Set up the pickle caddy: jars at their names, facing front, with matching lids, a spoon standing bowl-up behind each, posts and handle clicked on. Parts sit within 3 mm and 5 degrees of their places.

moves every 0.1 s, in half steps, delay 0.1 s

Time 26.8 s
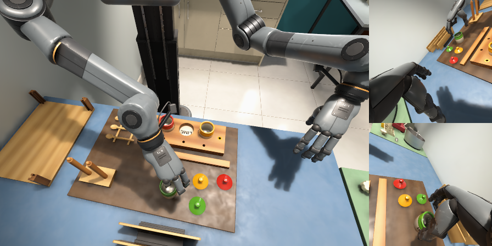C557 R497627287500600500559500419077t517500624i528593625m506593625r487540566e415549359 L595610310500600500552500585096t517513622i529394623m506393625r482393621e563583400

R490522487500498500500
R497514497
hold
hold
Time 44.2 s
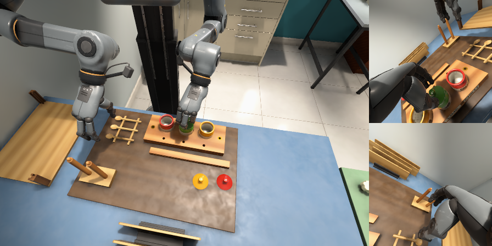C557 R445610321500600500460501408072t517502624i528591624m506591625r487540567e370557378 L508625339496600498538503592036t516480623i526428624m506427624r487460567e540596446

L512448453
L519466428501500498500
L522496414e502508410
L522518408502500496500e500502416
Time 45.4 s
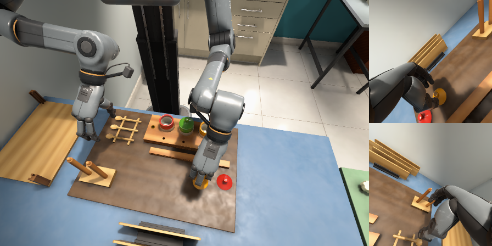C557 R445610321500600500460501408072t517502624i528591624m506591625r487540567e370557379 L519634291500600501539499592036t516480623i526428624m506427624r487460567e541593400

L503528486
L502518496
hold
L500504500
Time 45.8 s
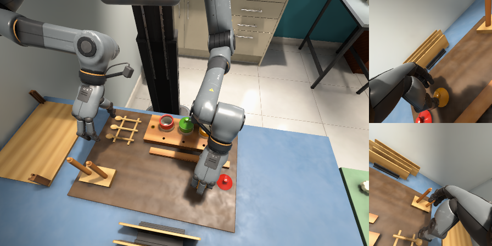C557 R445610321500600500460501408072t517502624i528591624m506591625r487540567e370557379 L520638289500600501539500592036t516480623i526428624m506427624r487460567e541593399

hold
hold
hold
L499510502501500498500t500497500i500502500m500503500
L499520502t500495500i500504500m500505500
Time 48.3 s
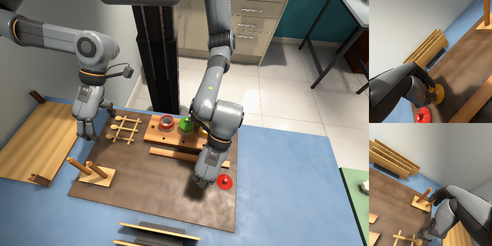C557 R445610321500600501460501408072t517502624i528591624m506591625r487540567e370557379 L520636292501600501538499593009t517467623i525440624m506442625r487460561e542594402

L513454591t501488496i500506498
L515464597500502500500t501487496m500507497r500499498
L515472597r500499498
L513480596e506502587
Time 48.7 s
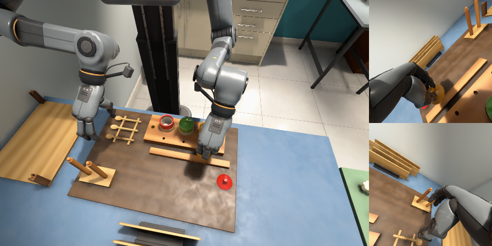C557 R445610321500600500460501408072t517502624i528591624m506591625r487540567e370557379 L524624314501600499538500592009t517467623i525441624m506442625r487459558e547596423

L513484591r500499499e500498586
L511496580
L509508564
L506516539
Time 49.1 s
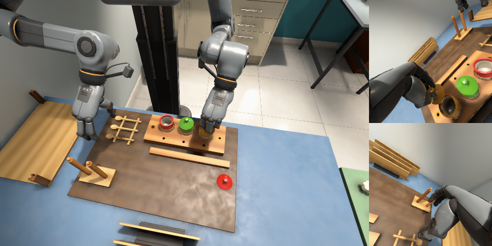C557 R445610322500600500460501408072t517502624i528591624m506591625r487540567e370557378 L527622332501600500538500592009t517467623i525441624m506442625r486458556e547595440

L504518517t501490497m500506497
L500514504t500492498i500504499m500505498
hold
hold
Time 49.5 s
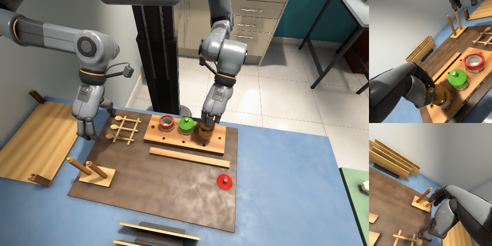C557 R445610321500600500460501408072t517502624i528591624m506591625r487540567e370557378 L528625335501600500539500592009t517467623i525441624m506442625r486458556e547594443

hold
hold
L500504500501500498500
L500508500
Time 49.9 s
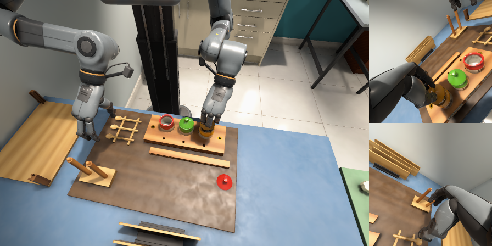C557 R445610322500600500460500408072t517502624i528591624m506591625r487540567e370557379 L528625336501600500539499592009t516467623i525441624m506442625r486458556e547594443

L500508500499500497500
L500510500
L499512502
L499512502
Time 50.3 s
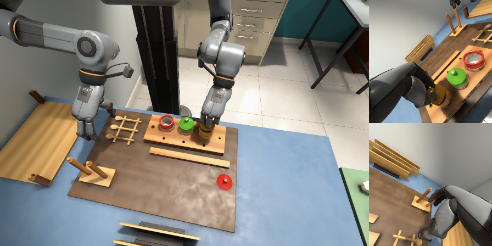C557 R445610321500600500460501408072t517502624i528591624m506591625r487540567e370557379 L527627335503600500539499592009t516467623i525441624m506442625r486458556e546594444

L500510500
L500508500
hold
hold
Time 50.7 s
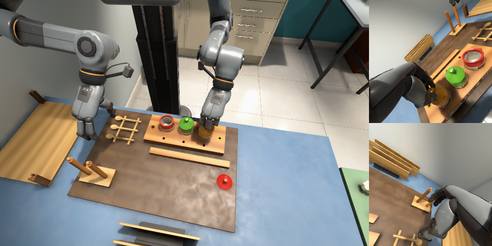C557 R445610321500600500460501408072t517502624i528591624m506591625r487540567e370557379 L527629336503600500539499592009t516468623i525441624m506442625r486458556e546594444

L500500500
hold
Lt501493498i500503499m500504498
Lt500498500i500501500m500501500
Lt500501500i500499500m500499500
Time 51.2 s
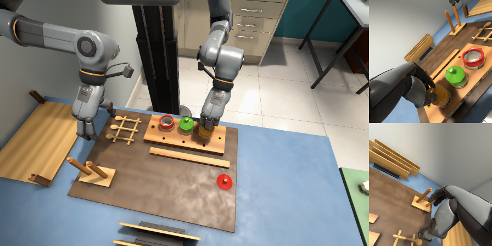C557 R445610321500600500460501408072t517502624i528591624m506591625r487540567e370557379 L527629336503600500539499592010t517468624i525441624m506442625r486458556e546594444

Lt500501500i500498500m500498500
Lt500502500i500498500m500498500
Lt500502500i500497500m500497500
Lt500505500i501494500m500493500r500501502
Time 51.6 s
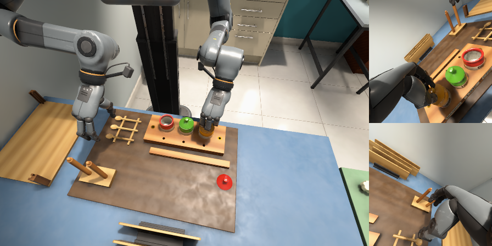C557 R445610321500600500460501408072t517502624i528591624m506591625r487540567e370557379 L527629336503600500539499592015t516470624i525438624m506440625r486458556e546594444

Lt500510500i501489500m500487500r500501505
Lt500508500i501491500m500489500r500501505
Lr500501505
Lr500501505
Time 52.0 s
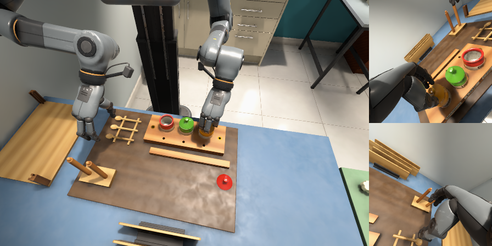C557 R445610321500600500460501408072t517502624i528591624m506591625r487540567e370557379 L527629336503600500539499592034t516479624i526428624m506428625r487459562e546594444

Lr500501505
hold
hold
L500494500
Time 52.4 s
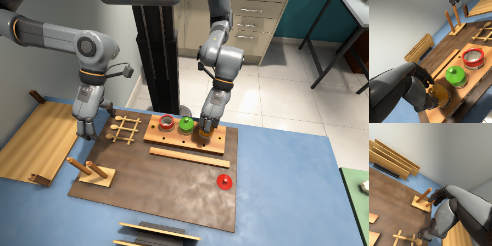C557 R445610321500600500460501408072t517502624i528591624m506591625r487540567e370557379 L527629336503600500539499592035t516479624i526428624m506427625r487460566e546594444

L501470498
L504446491
L511446461
L520462428502500501500
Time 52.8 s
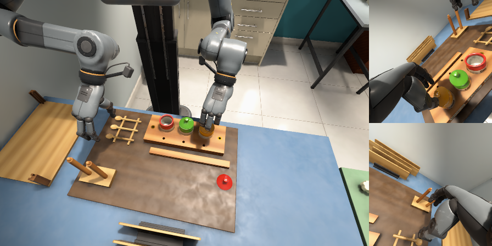C557 R445610322500600500460500408072t517502624i528591624m506591625r487540567e370557378 L529621332503600500539499592035t516479624i526428624m506427625r487460567e548595439

L528492405501500503500
L531518398
L531534402
L529538406500500500500
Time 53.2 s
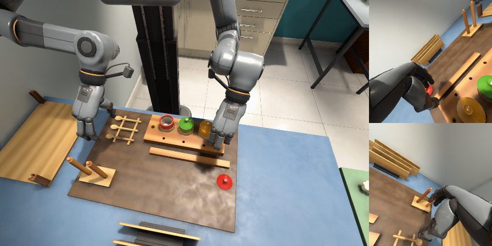C557 R445610321500600500460501408072t517502624i528591624m506591625r487540567e370557379 L534623311501600501539499592035t516479624i526428624m506427625r487460567e551594418

L529542408
L527546412497500501500
L520548428
L515546448
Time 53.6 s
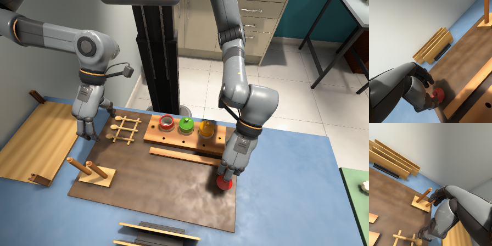C557 R445610321500600500460500408072t517502624i528591624m506591625r487540567e370557379 L540632293500600501539499592035t516479624i526428624m506427625r487460567e551591402

L508538471
L503528488500500500500
L501516498
hold
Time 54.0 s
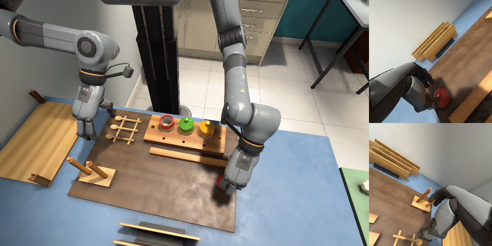C557 R445610321500600500460500408072t517502624i528591624m506591625r487540567e370557379 L541638288500600501539499592035t516479624i526428624m506427625r487460567e550589398

L499502502
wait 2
L500500500
L500502500t501496500i500502500m500503500
L500510500t501494500i500504500m500506500
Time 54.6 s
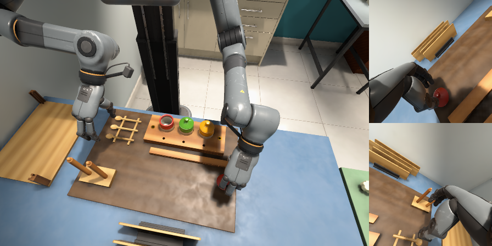C557 R445610321500600500460501408072t517502624i528591624m506591625r487540567e370557378 L541638289500600501539499592035t516479624i526428624m506427625r487460567e549589398

L500520500498500499500
L500526500t500495500i500504500m500506500
L499526502t500496500i500504500m500506500
L499522502t500496500i500504500m500506500
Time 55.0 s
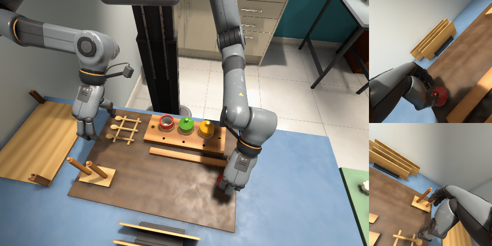C557 R445610321500600500460501408072t517502624i528591624m506591625r487540567e370557378 L541643288500600500539500592023t517473624i525432624m506434625r487460567e548590398

L502516501t500496500i500504500m500506500
L500508500t500496500i500504500m500506500
Lt500495500i500504500m500506500
Lt500497500i500504500m500504499
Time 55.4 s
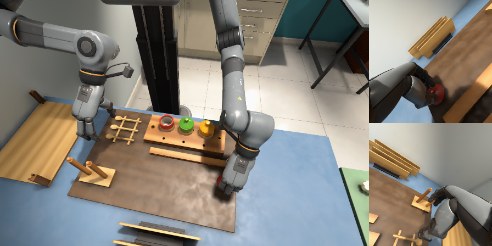C557 R445610321500600500460501408072t517502624i528591624m506591625r487540567e370557379 L541645289500600500539500592013t517469624i525437624m506441625r487460567e548590398

Lt499500500i500504500m500500499
Li500505500
Lt500495499i500501500m500503499
Lt501490497i500501499m500506498r500500498
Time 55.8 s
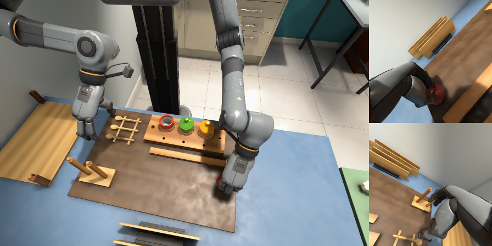C557 R445610321500600500460501408072t517502624i528591624m506591625r487540567e370557379 L541645289501600500539500592012t516469624i525441625m506441625r487460567e548590398

Lt502487497i500502499m500507498r500500497
L499496502
L495472507i500504498r500500497e494504509
L485448516t500491497i500505498r500500497e497508518
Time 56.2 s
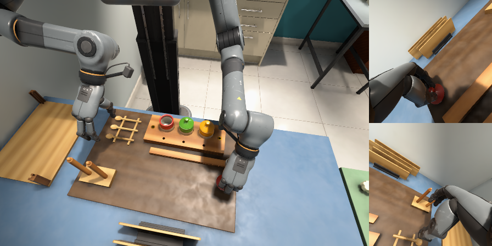C557 R445610321500600500460501408072t517502624i528591624m506591625r487540567e370557379 L541645289501600500539499592009t518466624i525439625m506442625r487460564e548590399

L461440538t500490497m500507497
L441446560r500500497
L430454571t501488497i500506499
L428460572t501487496i500506498m500508496r500499497
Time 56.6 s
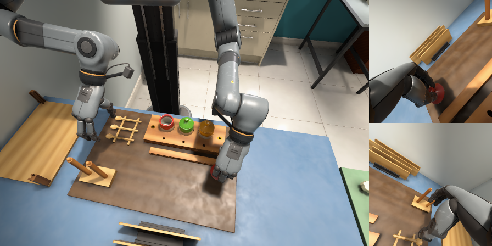C557 R445610321500600501460501408072t517502624i528591624m506591625r487540567e370557378 L532633298501600500539500592009t517466624i525440624m506442625r487460560e546595410

L425466573
L424468575r500499498
L424468575r500499498
L427466574
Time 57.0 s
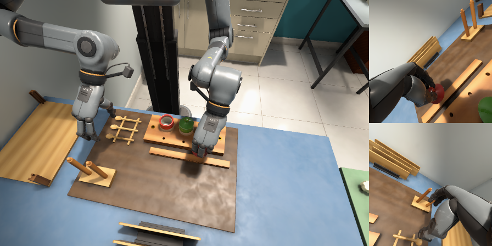C557 R445610321500600501460501408072t517502624i528591624m506591625r487540567e370557378 L516625314501600500539500592008t517466624i525440624m506443625r487459558e541598423

L426466576
L427470574502498501500
L428480572e490498546
L428492572e504494543
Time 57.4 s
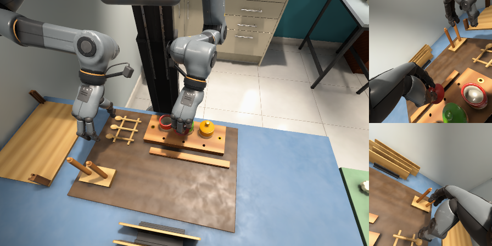C557 R445610321500600500460501408072t517502624i528591624m506591625r487540567e370557378 L500618331501600500538500593008t517466624i525440624m506443625r487458556e537598434

L442514558e503494540
L459532542e496496537
L478536521
L491528507t500491497i500504499m500506498r500499500
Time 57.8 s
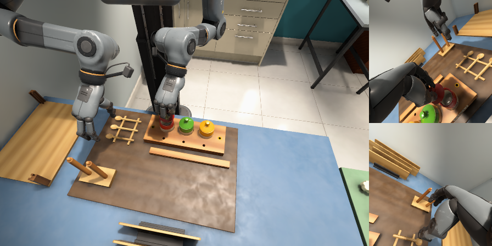C557 R445610322500600500460501408072t517502624i528591624m506591625r487540567e370557378 L489622342501600500538499593008t517466624i525440624m506443625r487458556e537597441

L497516501
hold
hold
L500500500
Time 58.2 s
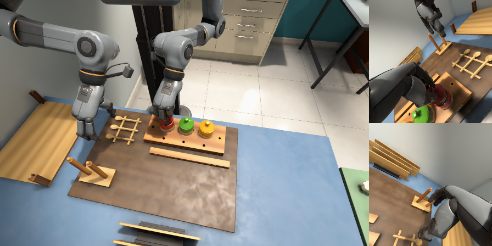C557 R445610321500600500460501408072t517502624i528591624m506591625r487540567e370557378 L489625343501600501538499593009t517467624i525440624m506443625r486457556e537597442

hold
hold
L502502501498500499500
L503506503495500496500
L502510505
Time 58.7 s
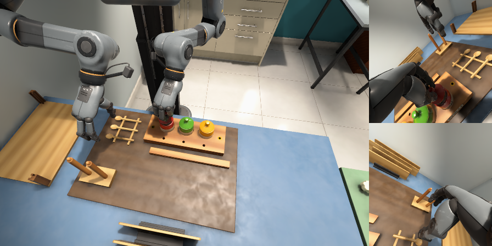C557 R445610321500600500460501408072t517502624i528591624m506591625r487540567e370557379 L489626343502600499538500593009t517467624i525440624m506443625r486457556e538597443

L501510503
L500512500
L501512498
L500510500
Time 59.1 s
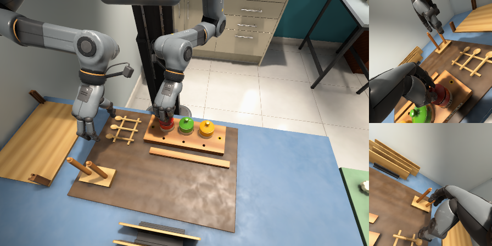C557 R445610321500600500460501408072t517502624i528591624m506591625r487540567e370557379 L489628343503600498538500592009t517467624i525440624m506443625r486457556e538597443

L500508500
hold
hold
hold
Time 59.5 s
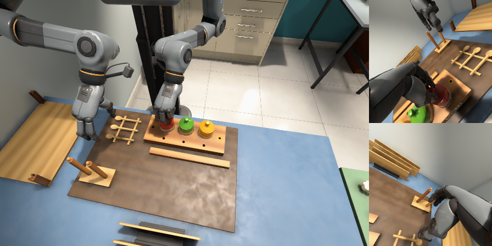C557 R445610322500600500460500408072t517502624i528591624m506591625r487540567e370557379 L489630343503600498538500592009t517467624i525440624m506443625r486457556e538597444

Re505520509
R502500501e513554527
Re522576541
R499502502e530582549
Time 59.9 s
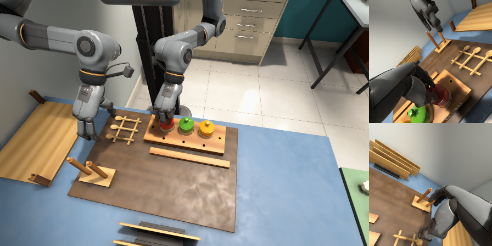C557 R445610321501600501460501408072t517502624i528591624m506591625r487540567e371562381 L489630343503600498538500593009t517467624i525440624m506443625r486457556e538597444

Re537580552
Re545576553
R502502501e552570553
R501502503499498502500e560564555
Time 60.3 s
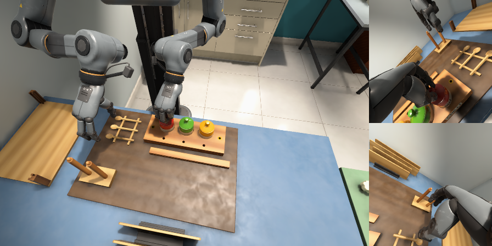C557 R445610321501600500460501408072t517502624i528591624m506591625r487540567e379579392 L489630343503600498538500593009t517467624i525440624m506443625r486457556e538597444

R501502503e566558555
R502502501500500500500e571550555
Re563536543
R500500500
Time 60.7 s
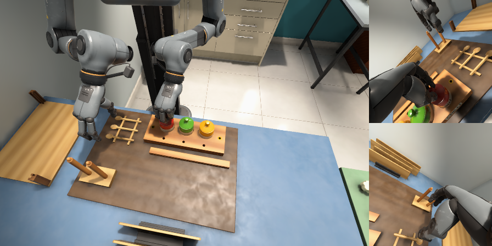C557 R445610321501600501460501408072t517502624i528591624m506591625r487540567e396593406 L489629343503600498538500593009t517467624i525440624m506443625r486457556e538597444

hold
hold
R500500500
Ri500501500m500498500
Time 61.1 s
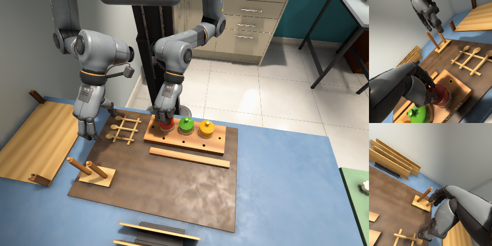C557 R445610321501600500460501408072t517502624i528591624m506591625r487540567e397594406 L489629343503600498538500593009t517467624i525440624m506443625r486457556e538597444

Rt500496500i500506501m500483494
Rt500490500i501511501m500465480
Rt500487499i501512499m500458459
Rt501489498i501508498m500471457
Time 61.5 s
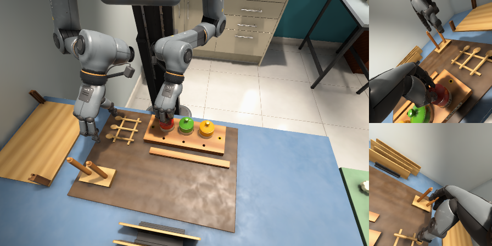C557 R445610321501600500460500408069t516493623i529601625m506557605r487540567e397594406 L489629343503600498538500593009t517467624i525440624m506443625r486457556e538597444

Rm500487471
Rt500497499
Ri500501500m500499497
hold
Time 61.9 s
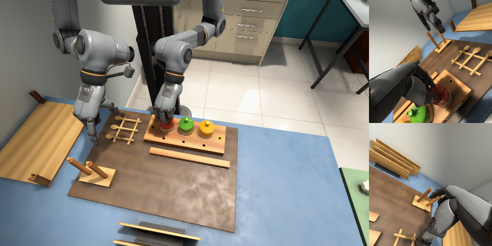C557 R445610321501600500460500408071t517487622i529606623m506544576r487540567e397594406 L489629343503600498538500593009t517467624i525440624m506443625r486457556e538597444

Rm500500499
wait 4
R485514509497500490500t500511502i499490502 Lt500495498i500502499m500504498
R473530519496502479500t500517502i499485502 Lt500499500i500501500m500501500
R463540526492502471500t500517501i499485501 Lt500501500i500499500m500499500
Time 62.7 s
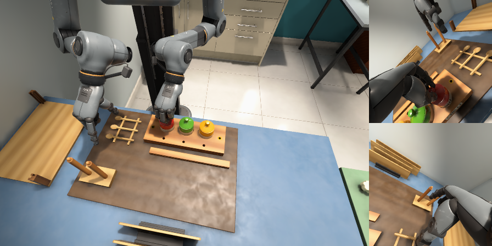C557 R443613323508600499460502408058t517496624i528597625m506544575r487540567e394595412 L489630343503600498538500593010t517468624i525440624m506443625r486457556e538597444

R461542527492500467500t500512500i499489500 L499494502t500501500i500498500m500498500
R461546527492502467500t500511500i499491500 L502472501t500502500i500497500m500497500
R461548527492502467500t500513500i499490500 L506448500500502500500t500502500i500497500m500497500
R461550527492502467500t500515500i499489500 L529434503500504500500t500507499i501492500m500489499r500501503
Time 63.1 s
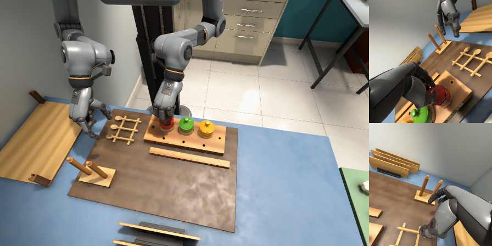C557 R435623329532594492460506409035t517512624i527583625m506544575r487540567e386595432 L490624343503600498538501592015t517470624i525437624m506440625r486457556e538597443

R461550527492502467500t500510500i499490500 L556430505500506500500t500508500i501491500m500489499r500502506
R463552526491502468500t500507500i499489500 L579444508500508500500i501494500r500503507
R466552525490502470500t500501500i500494500 L593464510502510501500t500503500r500501506
R469554522493502474500t500501500i500495500 L600480508502512501500r500500505
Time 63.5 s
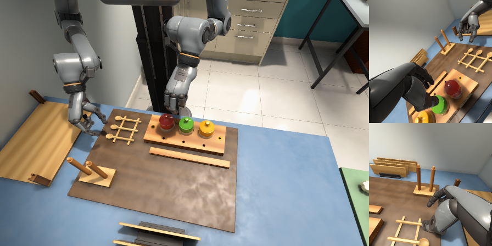C557 R428634334553584486461510409019t517522624i526571625m506544575r487540567e382591449 L505612344502600498544501590032t517477624i526429624m506429624r487460563e547594444

R474552517494502478500i500496499 L602486509502510501500r500500503
R483542510494502487500t500505499i499493498m500500498r500500499 L602490509500510500500e536476528
R491530505498500495500t500501500i500499500m500500499r500499500 L600492508500512500500e531476524
R499514502t500501500i500502500m500500501r500500501 L600494508500510500500e532476517
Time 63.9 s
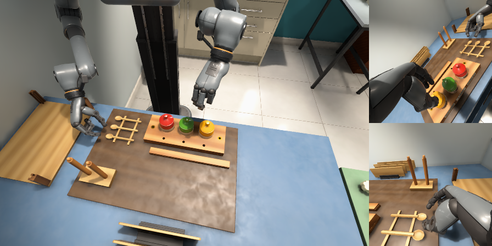C557 R424643337562577483461511409013t517524623i525565624m506544574r487540566e381589453 L528609346501600498551501586032t517477623i526429624m506429624r487460566e555589449

R500504500500500500500m500500501r500500501 L602494509503510499500e532478513
L602492509503510499500
R500500500 L602492509502510501500
L602492509500510500500
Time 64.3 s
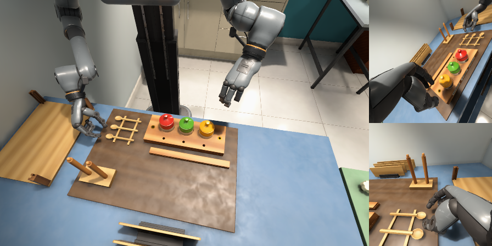C557 R424643337562577483461511409016t517524624i525569625m506544575r487540567e381589453 L550608348501600499558500582032t517477623i526429624m506429624r487460566e562584451

L602492509500512500500
L599492510502512501500
L602492509502510501500
L602492509503510499500e528486479
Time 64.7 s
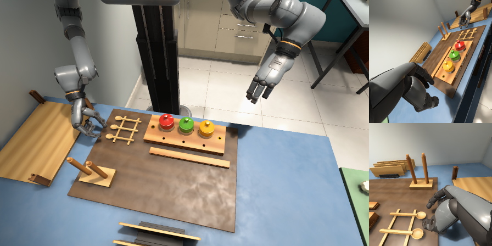C557 R424643337562577483461511409016t517524624i525569625m506544575r487540567e381589453 L572606349500600499564500577032t517477623i526429624m506429624r487460566e569580449

L602494509501510498500
L598496508501510498500
L594500508503510499500
L579508506502508501500
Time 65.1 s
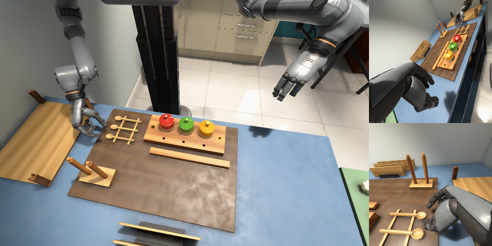C557 R424643337562577483461511409016t517524624i525569625m506544575r487540567e381589453 L594605351500600500570500571032t517477623i526429624m506429624r487460566e576576443

L561518505500506500500
L537520504
L516520502
L504512502501500498500
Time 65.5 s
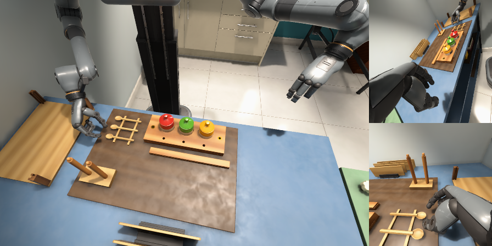C557 R424643337562577483461511409016t517524624i525569625m506544575r487540567e381589453 L603609352500600500572500569032t517477623i526429624m506429624r487460566e578574440

L500504500
hold
hold
R502512496
R500526494501500498500
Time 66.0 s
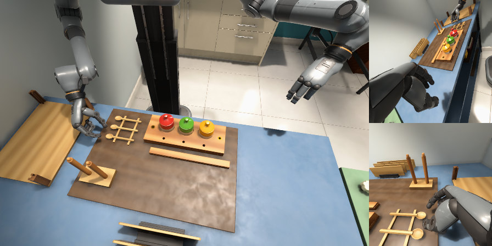C557 R424643337562577483461511409016t517524624i525569625m506544575r487540567e381590453 L603609352500600500572499569032t517477623i526429624m506429624r487460566e578574440

R503530493
R507526492501502498500
R517516494
R524506495
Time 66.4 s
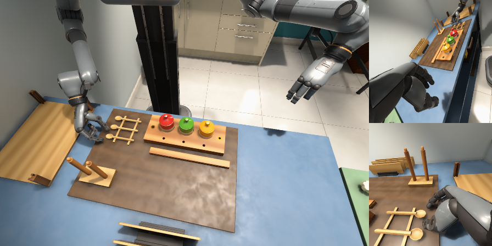C557 R426649335563576483461512409016t517524624i525569625m506544575r487540567e384592451 L603609352501600500572499569032t517477623i526429624m506429624r487460566e578574440

R521502496
R516500498
hold
hold
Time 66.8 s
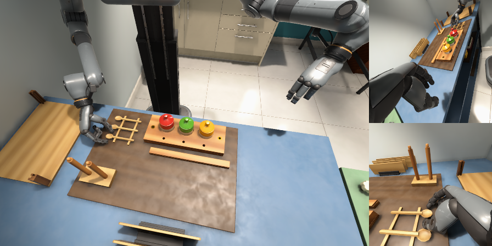C557 R430650334563576483460512409016t517524624i525569625m506544575r487540567e387593450 L603609352501600500572499569032t517477623i526429624m506429624r487460566e578574440

hold
Rt500506500i500497500
hold
Ri500497500
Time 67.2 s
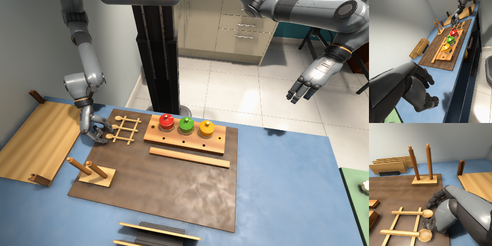C557 R430650334563576483460512409011t517527624i525567625m506544575r487540567e387593450 L603609352501600500572499569032t517477623i526429624m506429624r487460566e578574440

Rt500505500i500496500
Rt500504500
Rt500500499i500501500
Rt500503499i500498499m500500499r500500498
